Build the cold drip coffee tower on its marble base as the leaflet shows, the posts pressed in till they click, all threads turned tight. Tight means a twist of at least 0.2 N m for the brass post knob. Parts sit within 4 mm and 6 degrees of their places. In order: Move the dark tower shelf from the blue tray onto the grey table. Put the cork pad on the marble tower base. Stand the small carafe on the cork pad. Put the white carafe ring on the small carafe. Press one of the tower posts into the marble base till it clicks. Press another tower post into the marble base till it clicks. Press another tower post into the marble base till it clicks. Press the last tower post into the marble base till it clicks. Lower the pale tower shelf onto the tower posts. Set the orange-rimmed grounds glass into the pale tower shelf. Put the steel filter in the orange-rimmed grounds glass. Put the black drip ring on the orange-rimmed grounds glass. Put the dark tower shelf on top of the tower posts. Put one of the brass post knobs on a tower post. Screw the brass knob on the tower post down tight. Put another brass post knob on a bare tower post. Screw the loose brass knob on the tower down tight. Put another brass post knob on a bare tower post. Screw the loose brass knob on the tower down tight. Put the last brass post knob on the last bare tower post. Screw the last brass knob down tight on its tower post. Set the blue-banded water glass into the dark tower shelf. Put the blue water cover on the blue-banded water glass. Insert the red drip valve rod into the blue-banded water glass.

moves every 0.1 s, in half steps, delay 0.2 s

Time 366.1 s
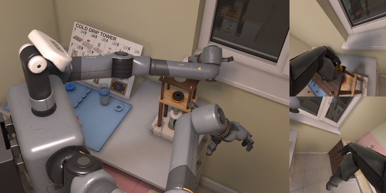C547 R566748428500600500591500541096t517487622i529606623m506607625r482607621e510707331 L561792557500600501532501405019t517471624i525435625m506435625r487460567e479746516

L497500501499530502500t500492498i500504499m500503499r500500498
L499500502500554500500t501489496i500506498m500505497r500500497
L499500502498582499500t500489497m500505498
L497498503498598499500i500506498m500506498r500500497
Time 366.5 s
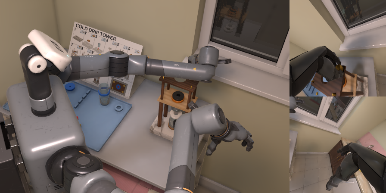C547 R566748428500600500591500541096t517487622i529606623m506607625r482607621e510707331 L561793557500600501514501401018t517470623i525435625m506436625r487460566e472751524

L497498503500600500500m500505499r500500497
L497498501500600500500
L497498501500602500500t500489497i500505499r500500497
L500498500500602500500
